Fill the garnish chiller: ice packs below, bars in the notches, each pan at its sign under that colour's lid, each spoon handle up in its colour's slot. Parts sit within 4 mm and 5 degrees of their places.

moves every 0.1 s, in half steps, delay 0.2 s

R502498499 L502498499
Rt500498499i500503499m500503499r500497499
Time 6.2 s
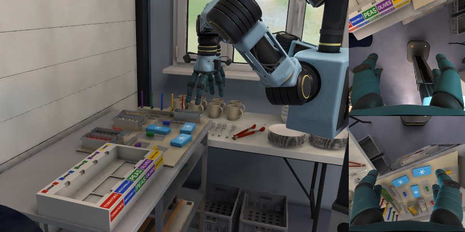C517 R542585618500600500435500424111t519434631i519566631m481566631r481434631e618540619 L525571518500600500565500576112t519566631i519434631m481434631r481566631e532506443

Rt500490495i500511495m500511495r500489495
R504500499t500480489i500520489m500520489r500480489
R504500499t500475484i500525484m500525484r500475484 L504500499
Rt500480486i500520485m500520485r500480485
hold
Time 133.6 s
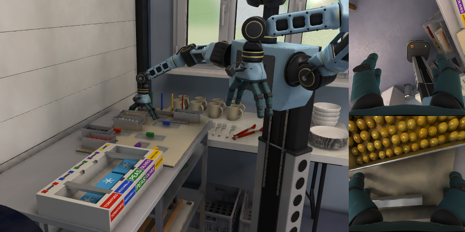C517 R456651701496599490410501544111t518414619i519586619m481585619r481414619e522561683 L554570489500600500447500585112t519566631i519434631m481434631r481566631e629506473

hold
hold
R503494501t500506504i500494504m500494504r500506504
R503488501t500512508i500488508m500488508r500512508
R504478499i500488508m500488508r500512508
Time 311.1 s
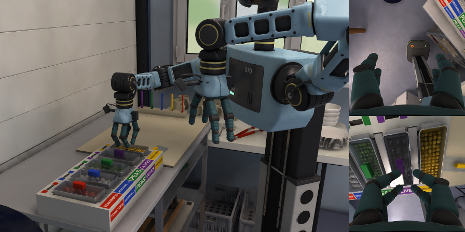C517 R457619537500600500547500588023t518480631i519520631m481517630r481483630e487575606 L522571445500600500464500593112t519566631i519434631m481434631r481566631e592506415

R525500546500550500500
R525500546500552500500m500501500r500499500
R525502546500552500500
R525502546500552500500
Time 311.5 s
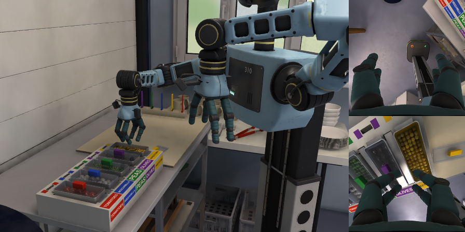C517 R460619544500600500569500572024t518480631i519520631m481519631r481481631e491574612 L522571445500600500464500593112t519566631i519434631m481434631r481566631e592506415

R525500546500550500500
R525500546499550498500
R522500545499552498500
R522502545502552499500
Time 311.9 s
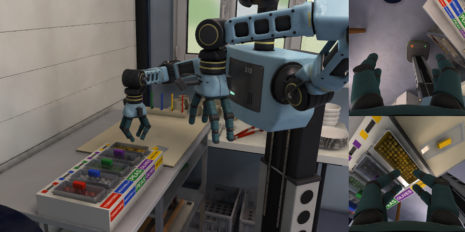C517 R464619551500600500587501550024t518480631i519520631m481520631r481480631e496572620 L522571445500600500464500593112t519566631i519434631m481434631r481566631e592506415

R524502544502552499500
R525504546502550499500
R525506546500550500500
R525508546500550500500
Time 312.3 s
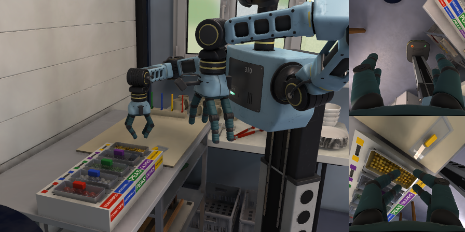C517 R467619558500600500597500523024t518480631i519520631m481520631r481480631e501568626 L522570445500600500464500593112t519566631i519434631m481434631r481566631e592506415

R524510544500552500500
R524514544500552500500
R525520546500552500500
R525526546500550500500
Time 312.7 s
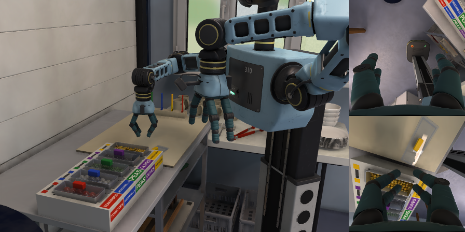C517 R471621565500600500600500495024t518480631i519520631m481520631r481480631e507563632 L522570445500600500464500593112t519566631i519434631m481434631r481566631e592506415

R524534544500550500500
R523542542500548500500
R522554538500542500500
R518564531500534500500
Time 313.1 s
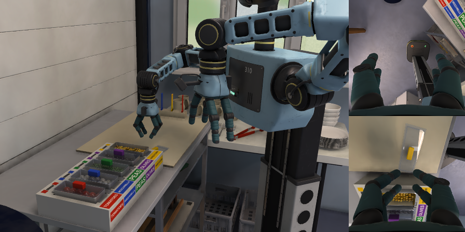C517 R475625572500600500595500468024t518480631i519520631m481520631r481480631e513556637 L522570445500600500464500593112t519566631i519434631m481434631r481566631e592506415

R514564522500524500500
R509554513500514500500
R506536506
hold
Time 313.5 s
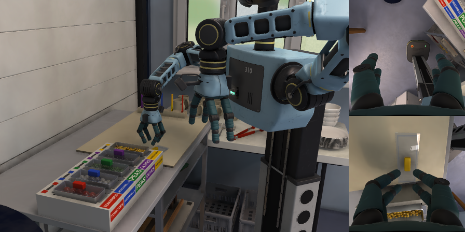C517 R477635577500600500587500451024t518480631i519520631m481520631r481480631e515553638 L522570445500600500464500593112t519566631i519434631m481434631r481566631e592506415

hold
hold
hold
hold
